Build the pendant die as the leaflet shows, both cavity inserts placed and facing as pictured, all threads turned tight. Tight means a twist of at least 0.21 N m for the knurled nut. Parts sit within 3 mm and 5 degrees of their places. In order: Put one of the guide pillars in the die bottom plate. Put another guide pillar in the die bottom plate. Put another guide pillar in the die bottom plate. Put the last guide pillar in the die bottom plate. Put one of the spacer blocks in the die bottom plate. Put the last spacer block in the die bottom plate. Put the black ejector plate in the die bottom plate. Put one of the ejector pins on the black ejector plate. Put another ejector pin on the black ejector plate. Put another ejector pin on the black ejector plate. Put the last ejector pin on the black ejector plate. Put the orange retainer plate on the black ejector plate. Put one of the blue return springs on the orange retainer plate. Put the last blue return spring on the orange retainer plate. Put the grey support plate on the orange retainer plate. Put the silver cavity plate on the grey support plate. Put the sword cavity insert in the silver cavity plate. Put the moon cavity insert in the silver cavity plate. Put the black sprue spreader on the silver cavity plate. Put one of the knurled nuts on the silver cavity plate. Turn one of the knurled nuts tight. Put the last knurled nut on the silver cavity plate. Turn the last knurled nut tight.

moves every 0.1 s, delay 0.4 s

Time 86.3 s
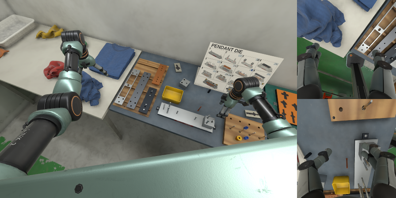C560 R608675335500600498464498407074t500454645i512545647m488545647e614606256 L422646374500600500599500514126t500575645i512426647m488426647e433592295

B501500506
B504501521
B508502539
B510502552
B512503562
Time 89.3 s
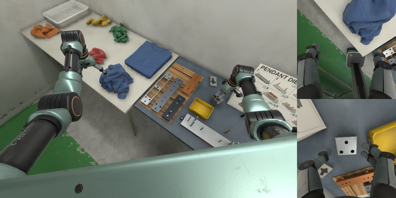C560 R619682360499600499416498446074t500454645i512545647m488545647e599605285 L422646374500600500599500514126t500575645i512426647m488426647e433592294

R499515498
R499507499
hold
R499498498
hold
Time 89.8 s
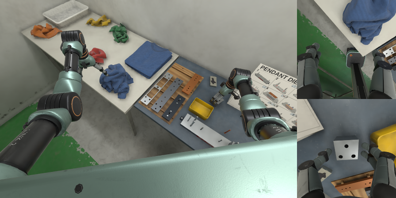C560 R619689359499600499416498445074t500454645i512545647m488545647e596605287 L422646374500600500599500514126t500575645i512426647m488426647e433592294

hold
Rt500505500i500496500m500496500
Ri500495500m500495500
Rt500505500
Rt500505500i500495500m500495500
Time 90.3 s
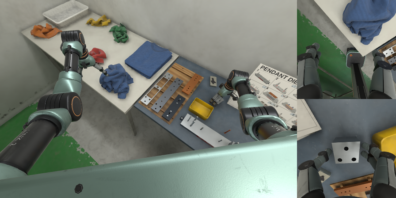C560 R619691359499600499416499445074t500454645i512545647m488545647e595605289 L422646374500600500599500514126t500575645i512426647m488426647e433592295

Rt500505500i500495500m500495500
Rt500505500i500495500m500495500
Rt500505500i500495500m500495500
Rt500505500i500495500m500495500
Rt500501500i500499500m500499500
Rt500512498i500491498m500491498
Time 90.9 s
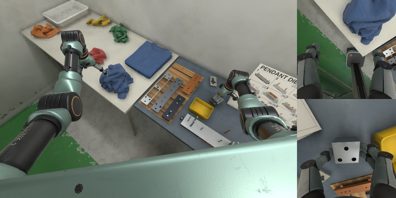C560 R619691359499600499416499445060t500461645i512539647m488539647e595605288 L422646374500600500599500514126t500575645i512426647m488426647e433592295

Rt500524494i500482496m500482496
Rt500533489i500475493m500475493
hold
Rt500532488i500474493m500474493
Rt500532489
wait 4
R498497498
hold
hold
R498490498
R498483498
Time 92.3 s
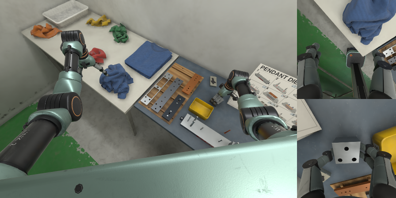C560 R619691359499600499416499445052t500466645i512534646m488534646e595605288 L422646374500600500599500514126t500575645i512426647m488426647e433592294

R499470499501501499500
R497462497501504499500
R488458490500512500500
R479461484500520500500
R475471481500526500500
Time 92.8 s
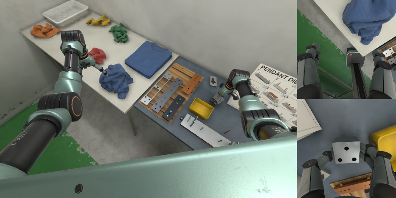C560 R618688358499600499416498445052t500466645i512535646m488534646e596606286 L422646373500600500599500514126t500575645i512426647m488426647e432592294

R476480482500530500500
R477485484500532501500
R479488485500532501500
R480489485500531500500
R481489485500531500500
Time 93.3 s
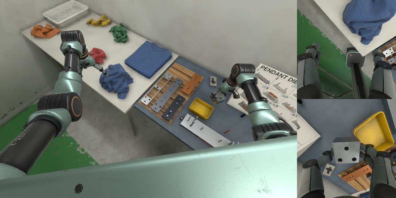C560 R610672352500600500403500475051t500466645i512535646m488534646e603608274 L422646373500600500599500514126t500575645i512426647m488426647e432592294

R482489486501532500500
R482489486500532500500
R483489487500531500500
R482490487500532501500
R483490486500531501500
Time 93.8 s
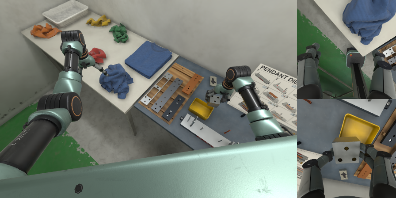C560 R599668345499600500406499534051t500466645i512535646m488534646e605610265 L422646374500600500599500514126t500575645i512426647m488426647e432592294

R483489486500531500500
R482489486500531500500
R482490486500531500500
R482490486500532500500
R481489486500532500500
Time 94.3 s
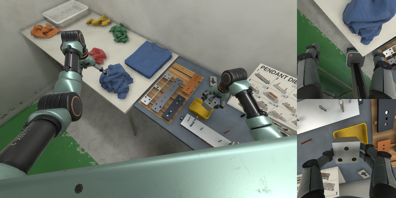C560 R590665338500600501441499581051t500466645i512535646m488534646e605612260 L422646374500600500599500514126t500575645i512426647m488426647e433592294

R480489486500531500500
R480488485500531500500
R479488483500532500500
R478489482501532500500
R476491482501529500500
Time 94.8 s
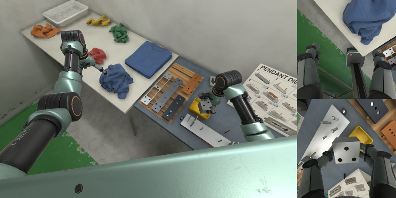C560 R581661332500600501496499600051t500466645i512535646m488534646e602615255 L422646374500600500599500514126t500575645i512426647m488426647e433592294

R477494482500525500500
R482504486500518500500
R489513491500510500500
R495511495
R498503498
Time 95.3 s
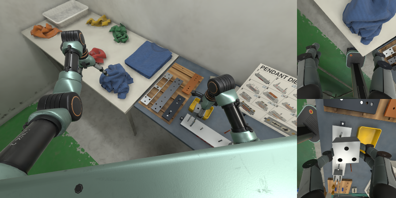C560 R570658323501600501551498586052t500466645i512535646m488534646e594620250 L422646374500600500599500514126t500575645i512426647m488426647e433592294

hold
R499497499
hold
hold
hold
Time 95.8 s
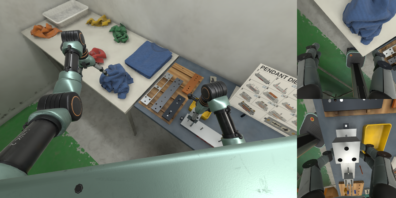C560 R566663320501600501562498579052t500466645i512535646m488534646e585624245 L422646374500600500599500514126t500575645i512426647m488426647e433592294

hold
hold
R500496499
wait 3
R500497499
R500498499501500501500
R500499499
R500500498
R500499498
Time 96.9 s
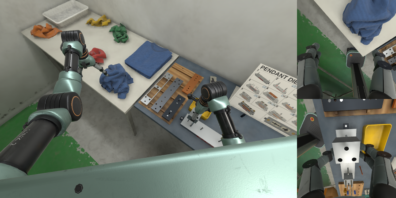C560 R566664321501600501561499579052t500466645i512535646m488534646e585624245 L422646374500600500599500514126t500575645i512426647m488426647e433592294

R499498498
R499497499
R499497499
R500497499
hold
